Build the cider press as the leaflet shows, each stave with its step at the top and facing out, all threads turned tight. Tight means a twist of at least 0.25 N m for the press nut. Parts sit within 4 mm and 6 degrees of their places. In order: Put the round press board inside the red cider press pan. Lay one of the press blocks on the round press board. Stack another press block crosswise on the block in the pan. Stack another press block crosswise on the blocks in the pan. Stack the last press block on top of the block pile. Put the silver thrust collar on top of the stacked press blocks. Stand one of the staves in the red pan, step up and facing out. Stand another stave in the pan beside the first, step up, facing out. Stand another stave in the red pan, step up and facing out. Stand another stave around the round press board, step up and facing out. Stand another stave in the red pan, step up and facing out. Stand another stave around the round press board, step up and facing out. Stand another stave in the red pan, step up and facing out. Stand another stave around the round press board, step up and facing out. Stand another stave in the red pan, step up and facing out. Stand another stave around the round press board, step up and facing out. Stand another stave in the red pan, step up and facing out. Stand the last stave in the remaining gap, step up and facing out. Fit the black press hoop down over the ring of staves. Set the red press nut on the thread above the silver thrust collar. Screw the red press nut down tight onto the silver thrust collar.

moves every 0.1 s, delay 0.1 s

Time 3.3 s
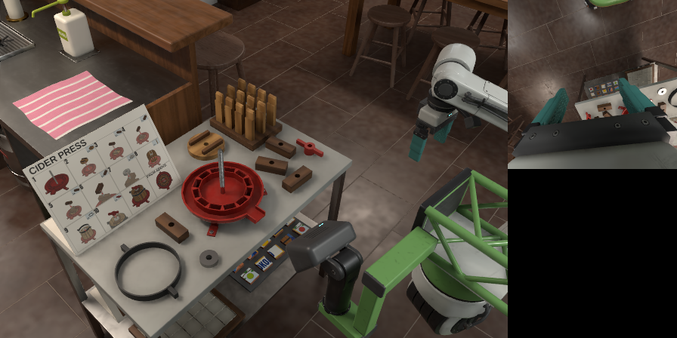C544 R605694471500600500424500435094e665662415

hold
R500498500
R500493500e500493500
R500486500e500486500
R500480500e500480500
R500475500e499478500
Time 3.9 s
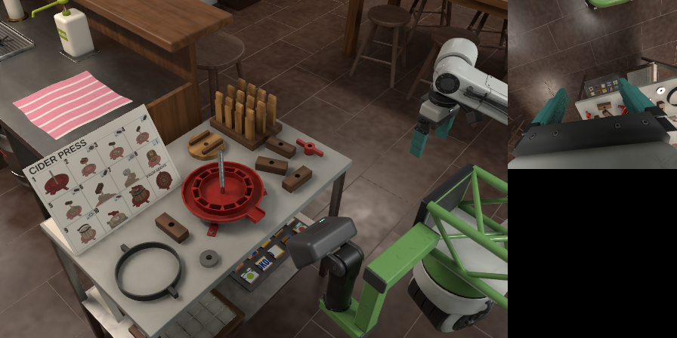C544 R605689471500600500424500435094e664659415

R500474499e499478500
R500478499e500479500
R500478500e500478500
R500478500e500478500
R500479500e500479500
